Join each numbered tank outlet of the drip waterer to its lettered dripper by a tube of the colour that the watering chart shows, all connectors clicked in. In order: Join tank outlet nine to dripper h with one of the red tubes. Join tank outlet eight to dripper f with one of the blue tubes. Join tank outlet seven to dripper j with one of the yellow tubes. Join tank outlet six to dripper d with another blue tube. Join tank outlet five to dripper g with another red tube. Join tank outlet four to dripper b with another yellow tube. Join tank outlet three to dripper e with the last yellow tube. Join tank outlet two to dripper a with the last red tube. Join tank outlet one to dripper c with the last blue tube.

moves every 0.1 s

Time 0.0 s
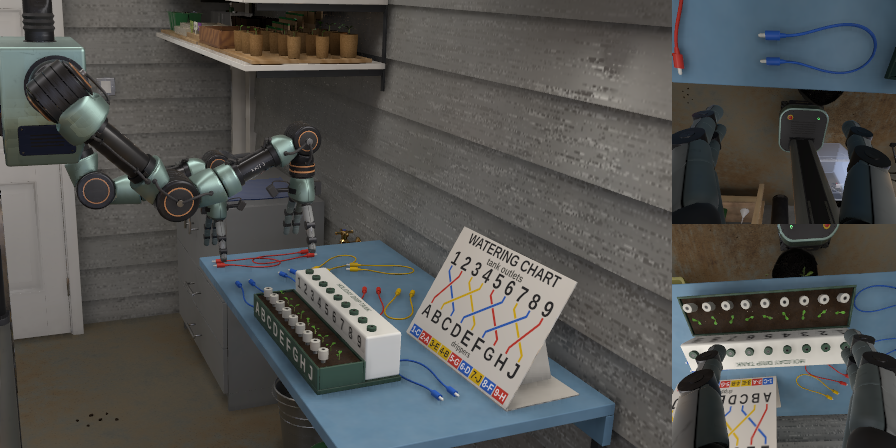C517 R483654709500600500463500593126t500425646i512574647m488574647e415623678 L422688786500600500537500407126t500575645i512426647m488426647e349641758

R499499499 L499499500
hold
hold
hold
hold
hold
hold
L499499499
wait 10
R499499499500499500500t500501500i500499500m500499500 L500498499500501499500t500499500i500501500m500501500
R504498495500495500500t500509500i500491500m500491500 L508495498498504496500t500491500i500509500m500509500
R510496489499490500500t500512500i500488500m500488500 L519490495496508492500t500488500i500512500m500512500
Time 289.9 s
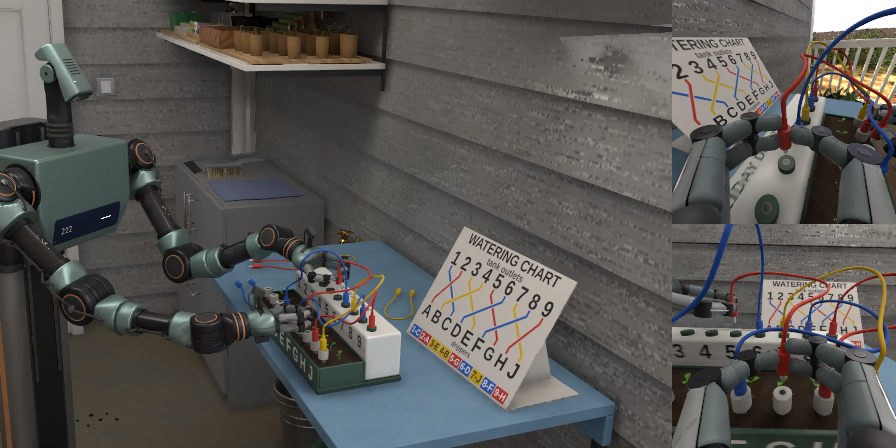C517 R490686674592493539538492408006t500487629i512509631m488511631e363686683 L507678705570517431429509430006t500513629i512491630m488490630e401697780

R499501500 L499503500501500499500
R499504500500500499500 L499506500
R498506500 L499508500
R498507500 L499507500
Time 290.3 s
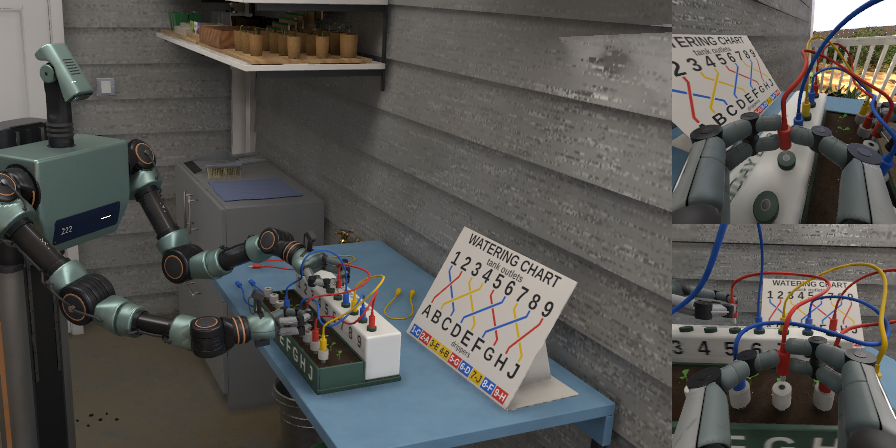C517 R490689673592492539538492408006t500487629i512509631m488511631e363685682 L508680704570517431429510430006t500513629i512491630m488490630e400697781

R498506501 L499507501
R499506501 L498507501
R499506501 L499507501500500501500
R499507500500500501500 L499507500
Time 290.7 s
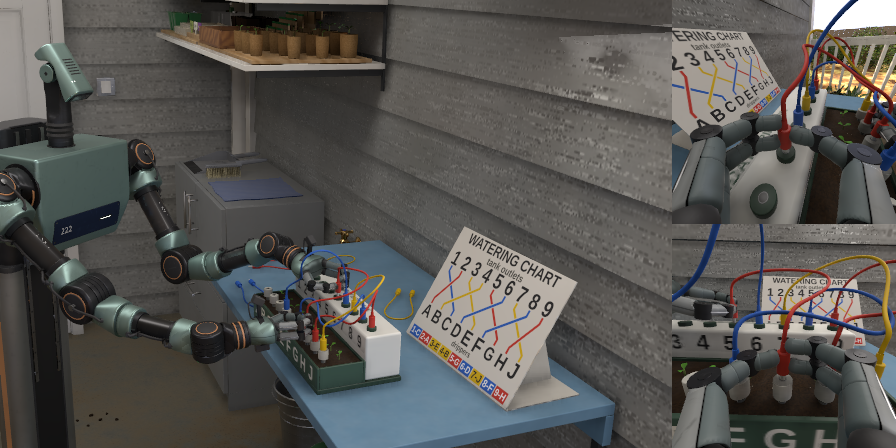C517 R490691673592492539538492408006t500487629i512509631m488511631e364685682 L507683705570518431429510430006t500513629i512491630m488490630e400698781

R499508500 L500509500501500501500
R500511500500500502500 L500512500
R500512500 L501512500501500502500
R499513500500500502500 L500514500
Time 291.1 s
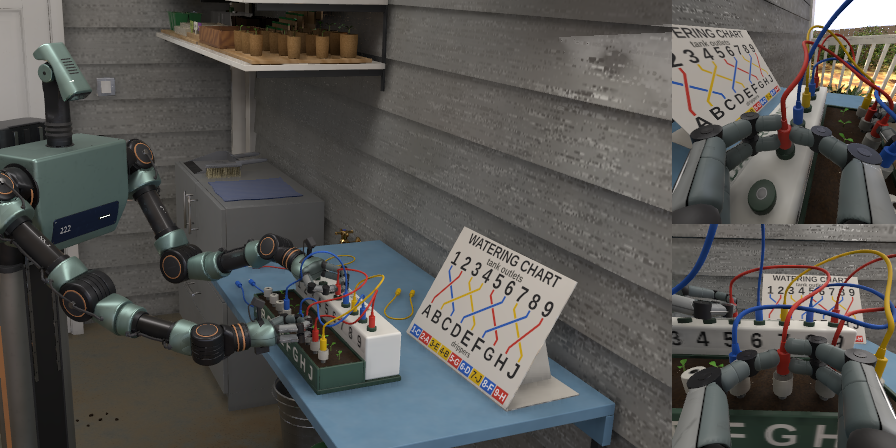C517 R490693674592492539538492408006t500487629i512509631m488511631e365683681 L507684705570518431429509430006t500513628i512491630m488490630e400698781

R500514500499500503500 L501515500502500503500
R500515500499500504500 L501516499
R500516500500500501500 L501516499501501501500
R499512500502500498500 L500512501498501499500
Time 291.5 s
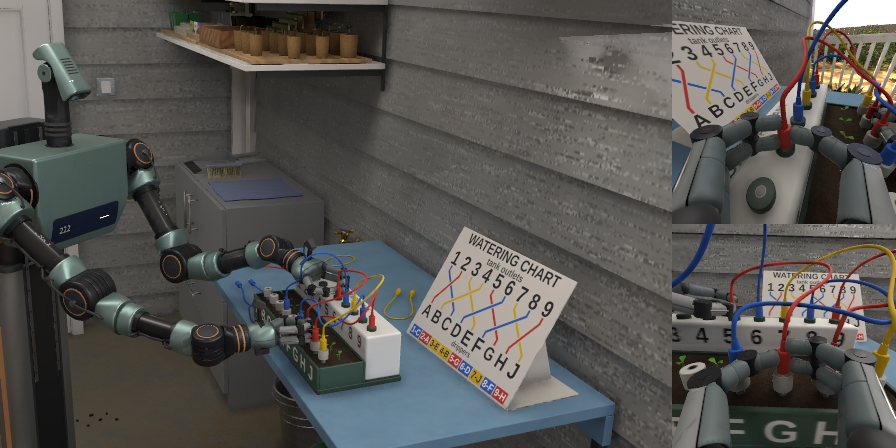C517 R490694674592493539539492408006t500487629i512509631m488511631e365682681 L507686705570518431429510430006t500513628i512491630m488490630e400698781

R498508500 L500509501499500499500
R499504500500500501500 L500505500501500501500
R499503500t500514492i500488493m500487493 L500504500
hold
